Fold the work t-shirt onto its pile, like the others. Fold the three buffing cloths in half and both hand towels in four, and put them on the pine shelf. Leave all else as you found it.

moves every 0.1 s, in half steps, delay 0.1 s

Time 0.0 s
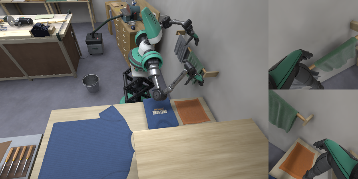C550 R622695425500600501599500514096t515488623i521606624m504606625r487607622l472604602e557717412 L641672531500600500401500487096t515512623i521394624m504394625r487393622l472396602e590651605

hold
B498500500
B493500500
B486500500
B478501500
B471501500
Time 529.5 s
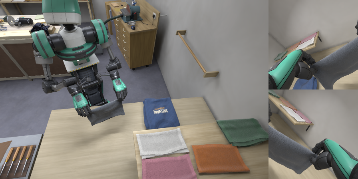C550 R433685352523595480548471417004t516543622i521563626m504561624r487555621l473558609e343692410 L477685377505595471452528583003t517458623i521439626m504440626r487448622l472446610e460695481

B512546485
B513551483
B514555482
B515558481
R503498501 B516561479
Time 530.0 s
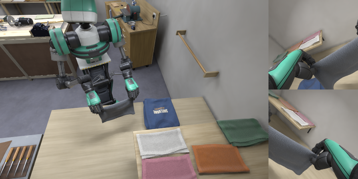C550 R452685357521595479542471414004t515543622i521563626m504561624r487555621l473558609e365692420 L498685379503595470457528586003t518458623i521439626m504441626r487448622l472446610e486695483

B517564478
B517566478
B518568478
Ri500481493 B518569477
B518570476
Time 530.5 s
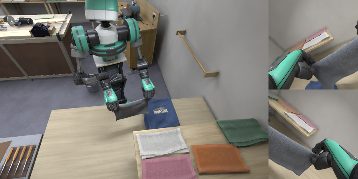C550 R477685361520595477535471411004t515543622i521563626m504561624r487555621l473558609e395692431 L525685379501595470464528589002t518458623i521439626m504441626r487448622l472446610e521695484

Rm501492497 B518570477
B518569477
B518568477
Rl500499500 B518567477
B517566478
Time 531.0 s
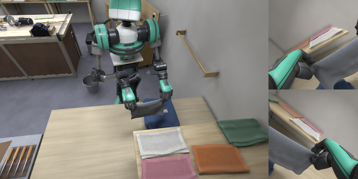C550 R504685363517595475527471408004t516543622i523563626m504561625r487555621l473558609e428692440 L553685376498595470473528592002t518458623i521439626m504441626r487448622l472446610e559695481

B517564479
B516561480
B515557481
B514553482
B513550483
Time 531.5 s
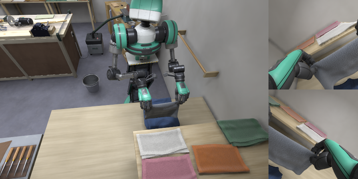C550 R529685362515595474520471406004t516543622i523563626m504561625r487555621l473557609e459692445 L578685372496595470480528594002t519458623i521439626m504441626r487448622l472446610e593695476

B511546485
B510541487
B509536488
B508531489
B507525491
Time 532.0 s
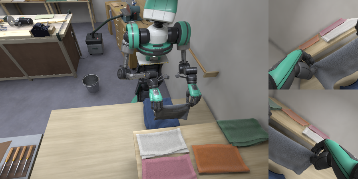C550 R545685361514595473515471405004t515543622i523562626m504561625r487555621l473557609e481692447 L595685368494595471485528595002t519458623i521439626m504442626r487448622l472446610e616695471

B505520494
B503514496
B502508497
hold
hold
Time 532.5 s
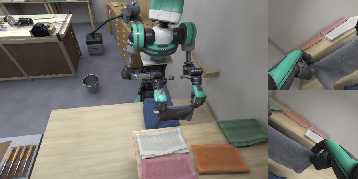C550 R551685360513595473513471405004t515543622i523562626m504561625r487555621l473557609e490692448 L601685366493595471487528595002t519458623i521439626m504442626r487448622l472446610e625695468

hold
hold
hold
hold
hold
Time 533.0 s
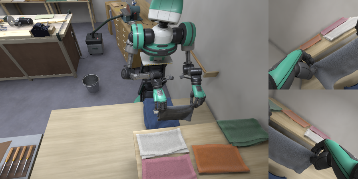C550 R550685360513595473513471405004t515543622i523562626m504561625r487555621l473557609e490692448 L600685366494595471487528595002t519458623i521439626m504442626r487448622l472446610e625695468

hold
hold
hold
hold
hold
hold
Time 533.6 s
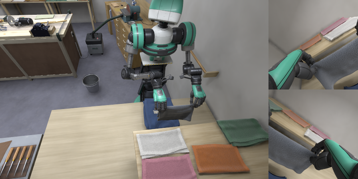C550 R550685360513595473513471405004t515543622i523562626m504561625r487555621l473557609e490692448 L600685366494595471487528595002t519458623i521439626m504442626r487448622l472446610e625695468

hold
R501498502 L501498502
R511490502497500499500 L511490502497500499500e522494500
R524482504 L524482504e542488499
R538472504494500499500 L539472505494500499500e542488501
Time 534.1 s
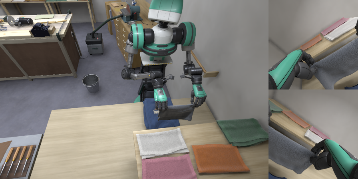C550 R552684360514595472513470405004t515543622i523562626m504561625r487555621l473557609e490692448 L602684367494595470487529595002t519458623i521439626m504442626r487448622l472446610e627694469

R550464503492500498500 L548464504492500498500e534492504
R553458501490500499500e519478466 L552458502490502499500
R551458498490500499500e510470460 L551458498490502499500
R547458491490500499500e508464457 L548456493490500499500
R546458486489500498500e511464459 L546456486489500498500
